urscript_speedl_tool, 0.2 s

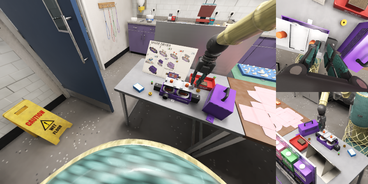R 379 392 467, -1 100 -1, 90 0 -43, 24. Base. Camera 1362, 0 73 69, 100 0 0

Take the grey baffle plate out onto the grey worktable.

speedl(in_tool([-0.001, 0.008, 0.068, 0.01, 0.00, 0.04]), a=5)
rq_move(200)
set_base([0.000, 0.000, 0.00])
